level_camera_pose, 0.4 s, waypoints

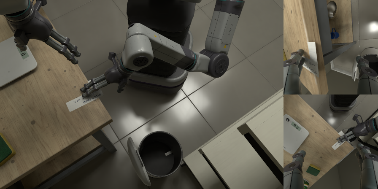R -249 536 325, 0 100 0, 98 0 -20, 126, tips 0 -75 146, 12 74 147, -12 74 147. L -142 788 312, -57 80 -21, 75 60 28, 126, tips 0 75 146, 12 -76 146, -12 -76 146. Camera 1654, 0 94 35, 100 0 0
R438634331500600500598500480126t500500500i500500500m500500500 L465697328443580479575560528126t500500500i500500500m500500500

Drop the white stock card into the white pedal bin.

L468696330444580480575559528126t500501500i500505502m500505502
